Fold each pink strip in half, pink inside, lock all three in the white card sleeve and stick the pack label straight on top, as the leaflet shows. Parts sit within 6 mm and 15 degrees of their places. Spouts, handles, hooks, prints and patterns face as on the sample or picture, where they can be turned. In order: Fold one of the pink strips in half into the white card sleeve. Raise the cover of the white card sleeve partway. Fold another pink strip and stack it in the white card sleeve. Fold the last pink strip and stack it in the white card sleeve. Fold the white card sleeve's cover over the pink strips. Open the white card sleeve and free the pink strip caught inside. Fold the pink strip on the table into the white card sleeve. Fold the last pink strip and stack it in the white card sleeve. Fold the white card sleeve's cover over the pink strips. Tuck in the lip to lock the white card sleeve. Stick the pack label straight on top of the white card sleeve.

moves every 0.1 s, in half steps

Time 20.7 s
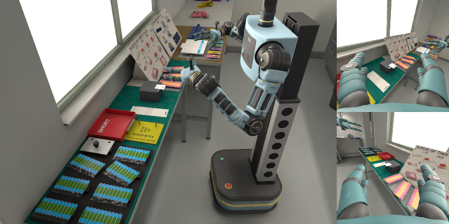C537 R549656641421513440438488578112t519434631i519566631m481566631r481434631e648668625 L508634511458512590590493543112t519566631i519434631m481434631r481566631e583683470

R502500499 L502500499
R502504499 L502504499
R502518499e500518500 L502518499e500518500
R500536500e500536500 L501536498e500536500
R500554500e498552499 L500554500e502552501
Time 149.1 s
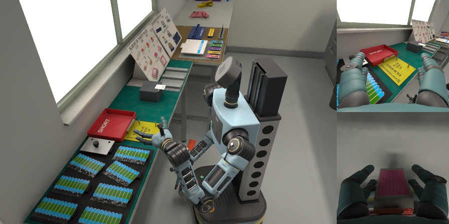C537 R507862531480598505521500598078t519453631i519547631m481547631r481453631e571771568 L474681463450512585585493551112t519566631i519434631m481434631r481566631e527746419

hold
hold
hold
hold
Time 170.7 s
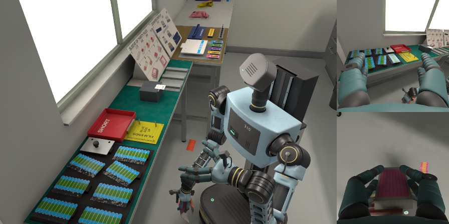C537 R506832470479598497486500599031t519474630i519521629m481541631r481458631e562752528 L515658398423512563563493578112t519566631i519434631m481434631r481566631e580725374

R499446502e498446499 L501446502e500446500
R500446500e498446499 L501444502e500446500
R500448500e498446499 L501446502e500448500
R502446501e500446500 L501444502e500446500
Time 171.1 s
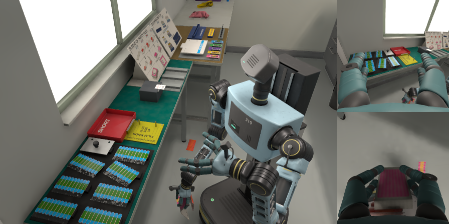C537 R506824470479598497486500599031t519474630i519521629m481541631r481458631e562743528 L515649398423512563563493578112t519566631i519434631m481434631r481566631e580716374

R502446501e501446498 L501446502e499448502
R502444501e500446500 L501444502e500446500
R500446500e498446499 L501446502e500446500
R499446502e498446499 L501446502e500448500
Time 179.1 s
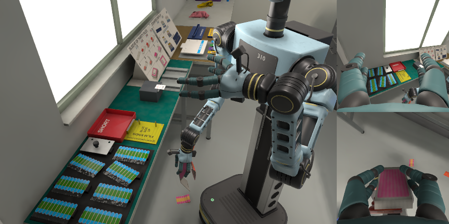C537 R506755470479598497486500599031t519474630i519521629m481541631r481458631e562672527 L515581398423512563563493578112t519566631i519434631m481434631r481566631e581646374

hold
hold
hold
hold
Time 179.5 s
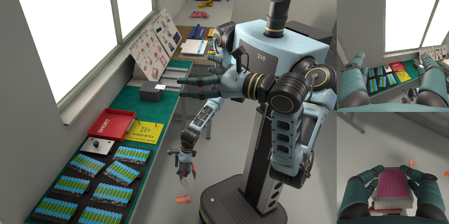C537 R506755470479598497486500599031t519474630i519521629m481541631r481458631e562672527 L515581398423512563563493578112t519566631i519434631m481434631r481566631e581646374

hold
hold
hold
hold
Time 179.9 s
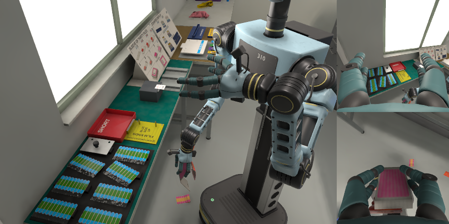C537 R506755470479598497486500599031t519474630i519521629m481541631r481458631e562672527 L515581398423512563563493578112t519566631i519434631m481434631r481566631e581646374

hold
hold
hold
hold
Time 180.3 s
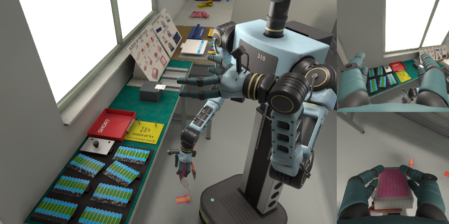C537 R506755470479598497486500599031t519474630i519521629m481541631r481458631e562672527 L515581398423512563563493578112t519566631i519434631m481434631r481566631e581646374

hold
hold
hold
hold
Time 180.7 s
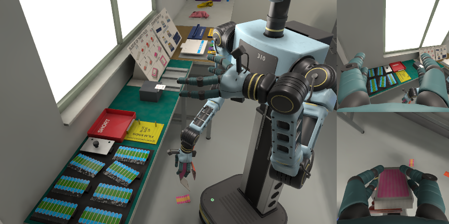C537 R506755470479598497486500599031t519474630i519521629m481541631r481458631e562672527 L515581398423512563563493578112t519566631i519434631m481434631r481566631e581646374

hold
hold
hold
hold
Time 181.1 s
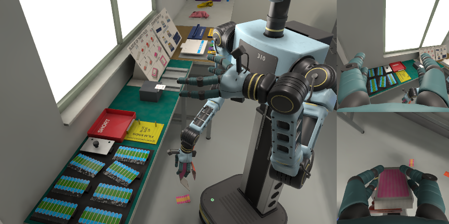C537 R506755470479598497486500599031t519474630i519521629m481541631r481458631e562672527 L515581398423512563563493578112t519566631i519434631m481434631r481566631e581646374

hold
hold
R500498500
R500490500e498494499 L501492502e500492500
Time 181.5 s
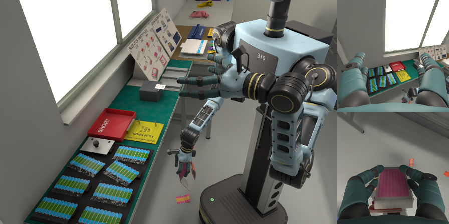C537 R506755470479598497486500599031t519474630i519521629m481541631r481458631e562672527 L515581398423512563563493578112t519566631i519434631m481434631r481566631e581646374

R500478500e498480499 L501478502e500478500
R501460502e500462500 L503460503e498462499
R501444502e502452501 L503442505e497446497
R501436502e504446501 L503436505e495438496
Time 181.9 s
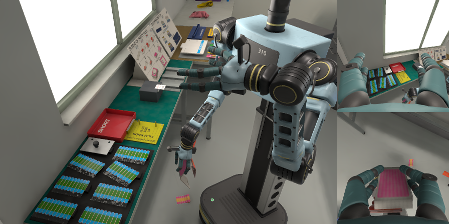C537 R506748470479598497486500599031t519474630i519521629m481541631r481458631e562667527 L515574398423512563563493578112t519566631i519434631m481434631r481566631e580640374

R501438502e502446501 L501436502e497438497
R501440502e500446500 L501440502e499442498
R502446501e498446499 L501444502e500446500
R502446501e498446499 L501446502e500448500
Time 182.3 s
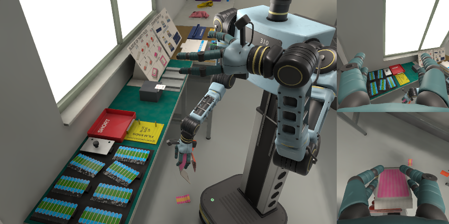C537 R506739470479598497486500599031t519474630i519521629m481541631r481458631e563658528 L515565398423512563563493578112t519566631i519434631m481434631r481566631e580630374

R502448501e499446498 L501446502e499448502
R499450502e497446497 L501450502e501450502
R501462502e495448494 L501462502e506460506
L503478503
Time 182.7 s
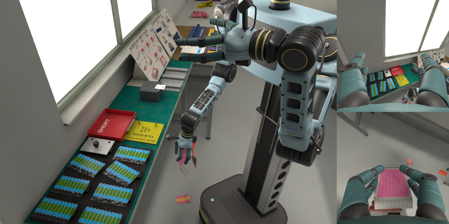C537 R506731470479598497486500599031t519474630i519521629m481541631r481458631e562649527 L515556398423512563563493578112t519566631i519434631m481434631r481566631e580622374

hold
R500496500
hold
hold
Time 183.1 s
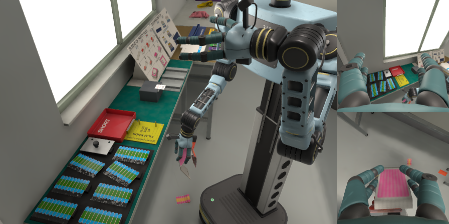C537 R506730470479598497486500599031t519474630i519521629m481541631r481458631e562647527 L515556398423512563563493578112t519566631i519434631m481434631r481566631e581621374

hold
R501498502
hold
L501498502
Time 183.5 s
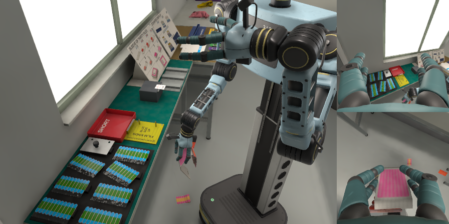C537 R506730470479598497486500599031t519474630i519521629m481541631r481458631e562647527 L515556398423512563563493578112t519566631i519434631m481434631r481566631e581621374

hold
hold
hold
R501496504
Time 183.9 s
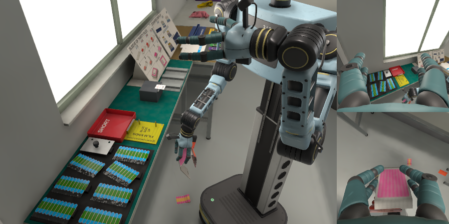C537 R506730470479598497486500599031t519474630i519521629m481541631r481458631e562647527 L515556398423512563563493578112t519566631i519434631m481434631r481566631e581621374

R503486511500502500500
R505470525500504500500
R510448543500508500500
R513428560500512500500
